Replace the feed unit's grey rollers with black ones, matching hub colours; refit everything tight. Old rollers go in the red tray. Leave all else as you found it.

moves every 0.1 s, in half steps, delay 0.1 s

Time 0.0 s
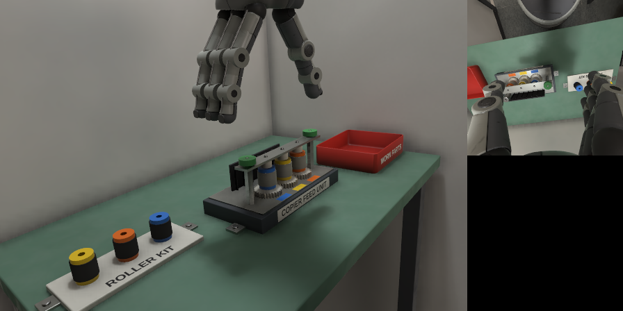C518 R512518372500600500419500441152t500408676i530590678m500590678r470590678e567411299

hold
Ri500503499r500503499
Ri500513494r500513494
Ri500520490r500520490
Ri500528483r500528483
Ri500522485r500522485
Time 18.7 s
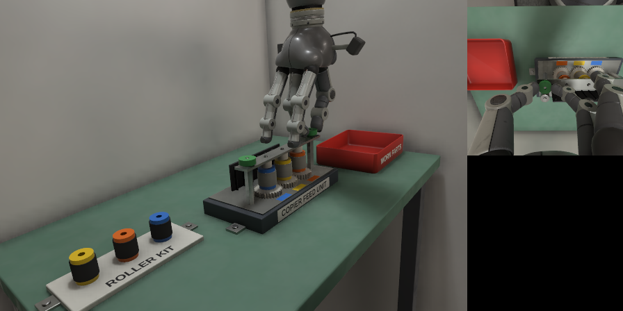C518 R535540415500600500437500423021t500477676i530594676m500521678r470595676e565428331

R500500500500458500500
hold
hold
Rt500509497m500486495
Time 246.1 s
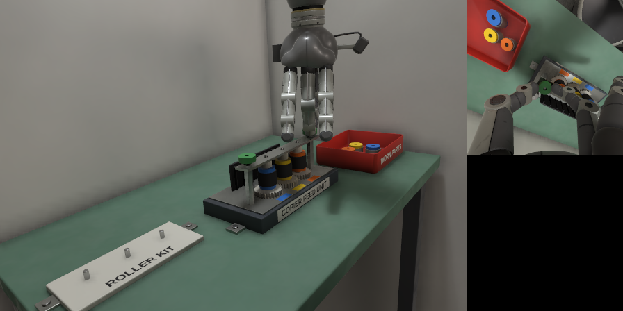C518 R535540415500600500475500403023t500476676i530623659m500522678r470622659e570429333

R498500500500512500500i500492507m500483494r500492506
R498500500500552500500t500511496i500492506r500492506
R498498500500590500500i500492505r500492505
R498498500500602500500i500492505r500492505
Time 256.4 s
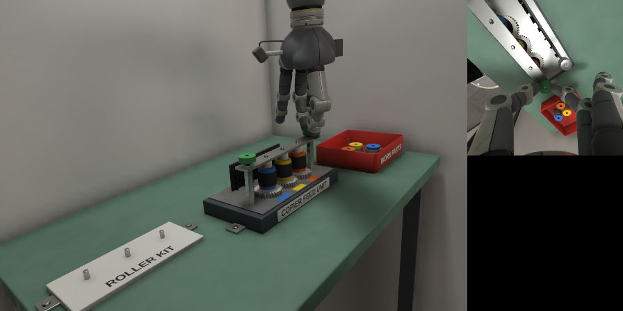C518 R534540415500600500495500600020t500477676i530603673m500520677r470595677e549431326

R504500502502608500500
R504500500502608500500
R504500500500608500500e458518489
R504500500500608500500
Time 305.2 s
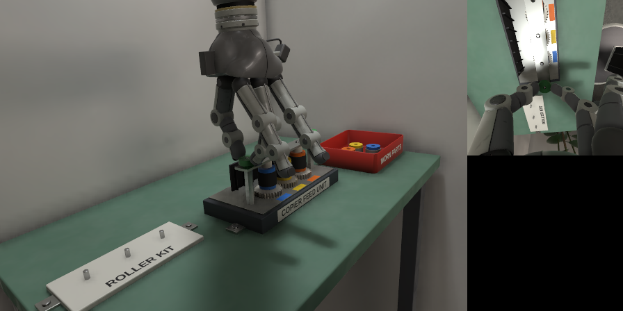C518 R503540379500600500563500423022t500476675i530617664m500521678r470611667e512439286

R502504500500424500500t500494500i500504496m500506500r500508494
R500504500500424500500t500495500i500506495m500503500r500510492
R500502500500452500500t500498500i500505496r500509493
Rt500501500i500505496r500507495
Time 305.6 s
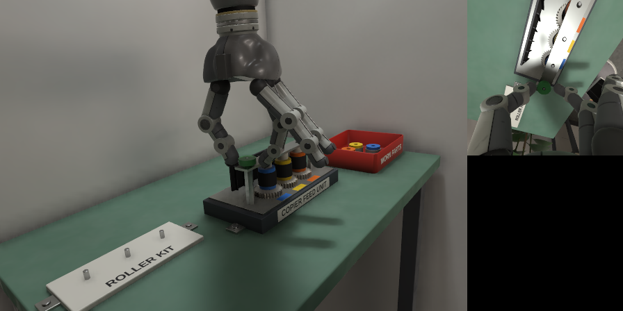C518 R503542379500600500594500467034t500470676i530617664m500527678r470617663e518434290

Ri500505495
Rr500502498
Rt500503500m500495500
Rt500504500
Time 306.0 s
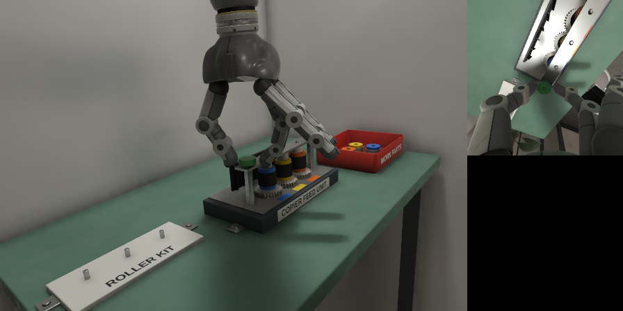C518 R503542379500600500596500473034t500470676i530621661m500527678r470624657e519433290

Rt500504500m500494500r500503497
Rt500504501m500494500
Rt500499500m500494500
Rt500499500m500498500
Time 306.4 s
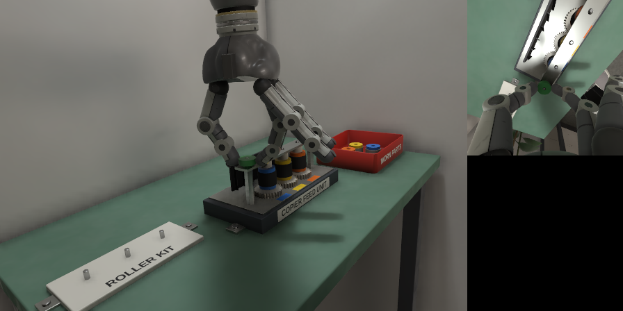C518 R503542379500600500596500473024t500474676i530620662m500521678r470620661e519433290

Rt500506498i500504497m500490496r500503497
Rt500514496i500500499m500482492r500499500
R498500500500504500500t500519493i500496503m500475488r500496504
R498500500500532500500i500492506r500494505
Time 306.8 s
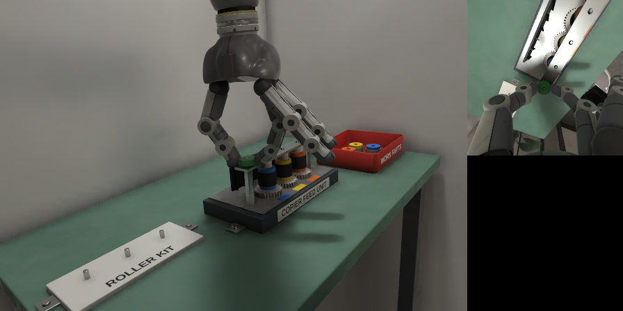C518 R503542379500600500596500472021t500475676i530620661m500519678r470617664e519433290

R500498500500564500500i500492506m500474489r500495504
R500498500500576500500i500492506r500494504
R500498500500576500500i500492505
R500498500500576500500i500492505r500497502
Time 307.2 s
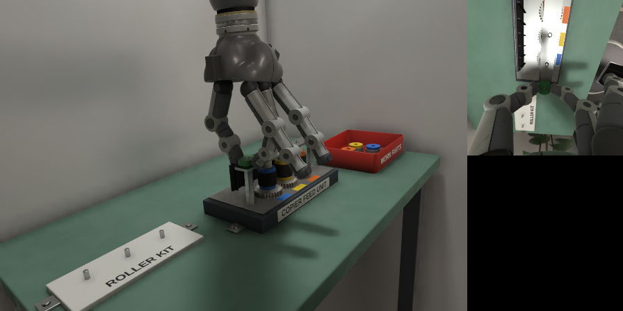C518 R503542379500600500573500432020t500476675i530611668m500519678r470609670e514437288

R500500500500572500500i500492505
R500498500500544500500i500492504
R500498500500514500500
hold
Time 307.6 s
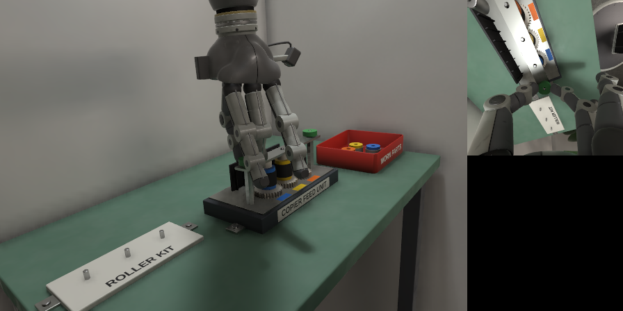C518 R503542379500600500539500408020t500476675i530601674m500519678r470605672e508444285

Ri500495502
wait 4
R502498502
hold
hold
Rt500508497m500486495r500501499
Rt500499500m500499500r500501500
Rt500498500m500501500r500501500
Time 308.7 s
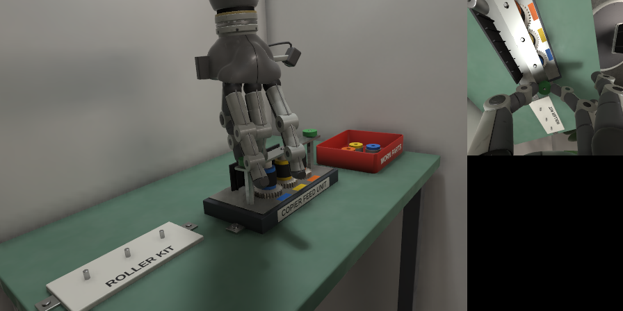C518 R503542379500600499539499408021t500475675i530595676m500520678r470604673e508444285

R500498500t500497500m500502500
Rt500497500m500503500
Rt500492500i500508496m500510499r500505497
Rt500484500i500516491m500518499r500512491
Rt500480500i500517491m500521499r500509494
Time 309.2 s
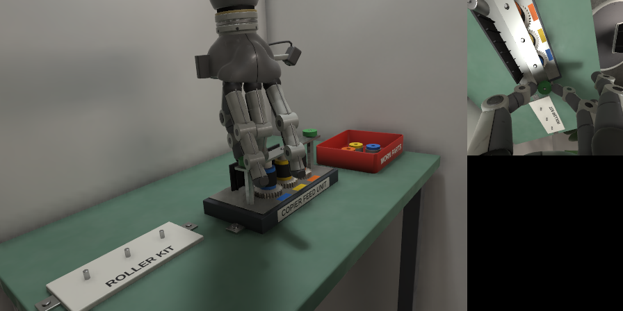C518 R503541379500600500539500408030t500471676i530596675m500525678r470606672e508443285

Rt500486500i500516490r500512490
Rt500492500i500513490m500508500r500510492
Ri500511491r500509493
hold
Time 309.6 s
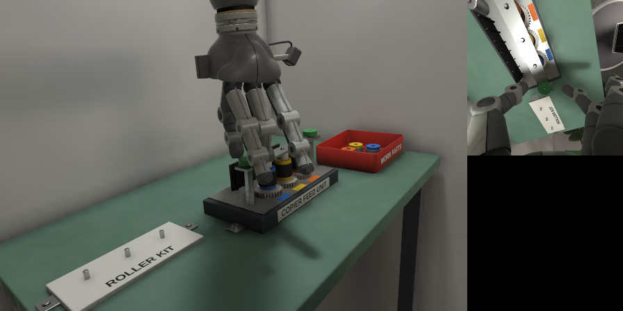C518 R503541379500600500539500408067t500454676i530616664m500544678r470619662e508444285

R500492500i500505496
R500476500r500502498
R504458502500508500500
R511446505500520500500
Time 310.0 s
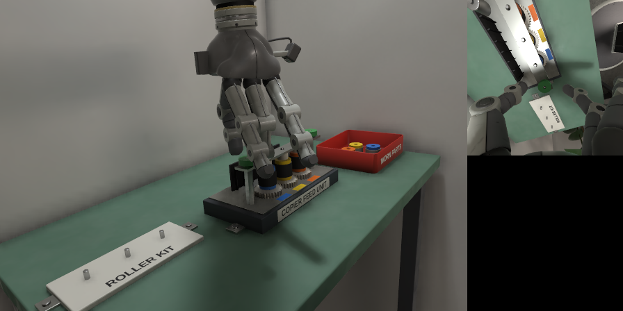C518 R503539379500600500539500408069t500453676i530624657m500545678r470623659e509442285

R521444512500528500500
R532450518500530500500
R545458523500532500500
R551468526500532500500
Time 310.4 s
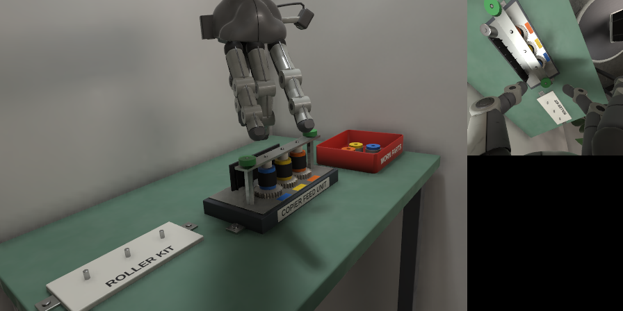C518 R508527382500600500520500402069t500453676i530625657m500545678r470623659e511440285

R554472528500530500500
R554476528500530500500
R554476528500532500500
R554476528500532498500
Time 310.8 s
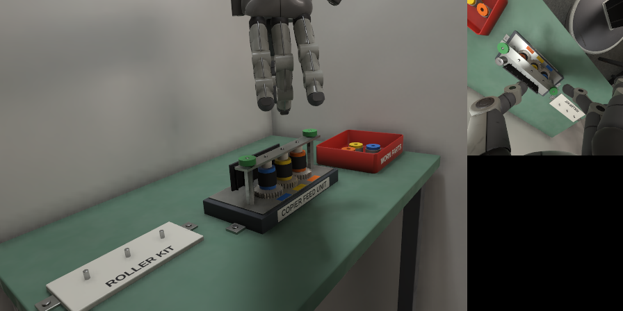C518 R519521388500600500496500400069t500453676i530625657m500545678r470623659e513439290

R547478525500526498500
R536484518500520500500
R521490512500514500500
R508496503
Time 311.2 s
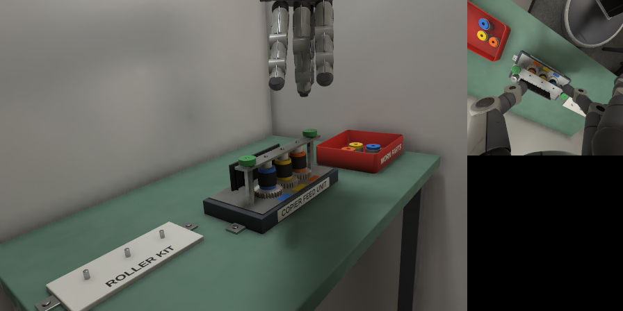C518 R530516393500600500475500403069t500453676i530625657m500545678r470623659e514440296

R502500500
hold
hold
hold
hold
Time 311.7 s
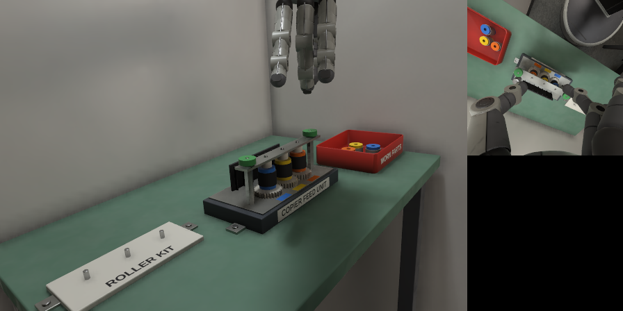C518 R531515393500600500473500404069t500453676i530625657m500545678r470623659e514440296

R500502500
hold
hold
hold
hold
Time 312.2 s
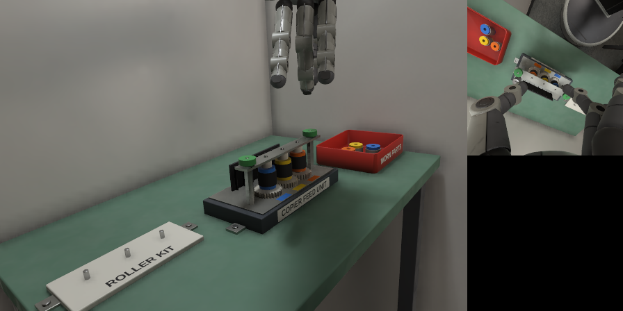C518 R531516393500600500473500404069t500453676i530625657m500545678r470623659e514440296

hold
hold
hold
hold
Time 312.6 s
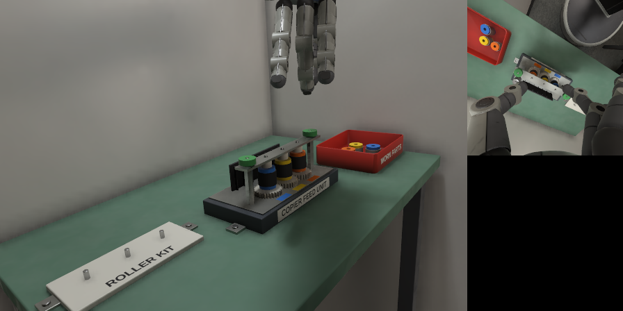C518 R531516393500600500473500404069t500453676i530625657m500545678r470623659e514440296

hold
hold
hold
hold
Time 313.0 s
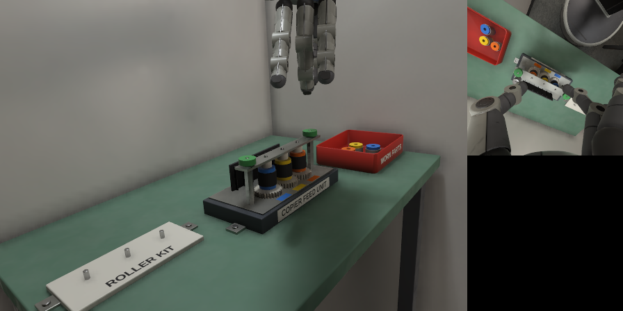C518 R531516393500600500473500404069t500453676i530625657m500545678r470623659e514440296

done
